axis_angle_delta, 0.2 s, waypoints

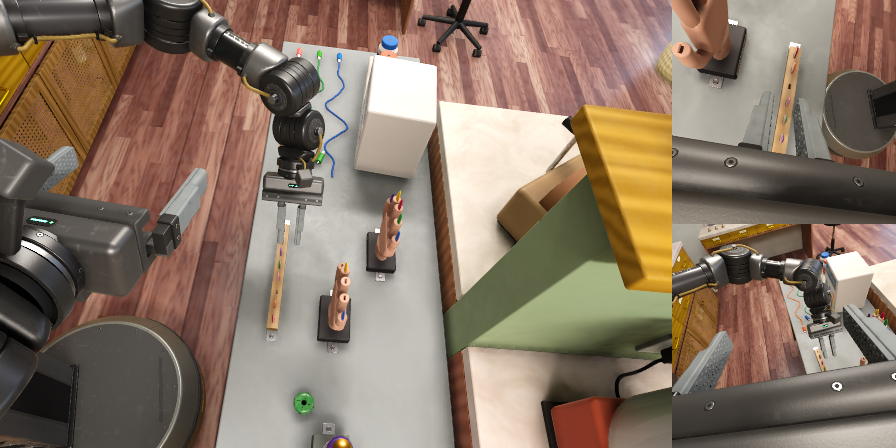R 397 -40 545, 34 86 -37, 93 -36 4, 110. L 568 94 138, -18 -66 -73, -97 26 0, 21. Camera 493 -297 863, 20 48 -85, 97 -21 11

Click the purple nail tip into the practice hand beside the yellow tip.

right position: 0.0 0.1 0.0
left position: -1.1 2.3 -5.0; rotation: 0.95 0.30 0.12 0.1
